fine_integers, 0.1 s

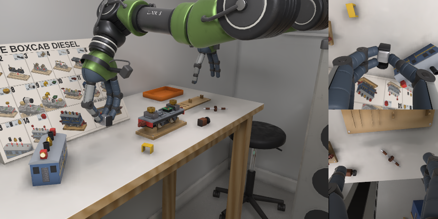R 367 -230 132, 0 0 -100, 0 -100 0, 126, tips 0 -75 145, 12 74 147, -12 74 147. L 358 264 116, 1 -4 -100, -9 99 -4, 13, tips 0 15 144, 12 -15 147, -12 -15 146. Base. Camera -166 697 351, 58 -75 -31, -79 -62 2
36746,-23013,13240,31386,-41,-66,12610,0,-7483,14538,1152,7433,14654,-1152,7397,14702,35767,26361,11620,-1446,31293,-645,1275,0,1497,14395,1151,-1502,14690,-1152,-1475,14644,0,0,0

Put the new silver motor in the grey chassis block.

36741,-23020,13242,31389,-42,-56,12610,0,-7467,14565,1152,7428,14687,-1151,7388,14708,36131,21437,17282,3604,31120,-1077,9,0,-1246,12938,1151,1098,13391,-1151,849,13507,-2,0,0
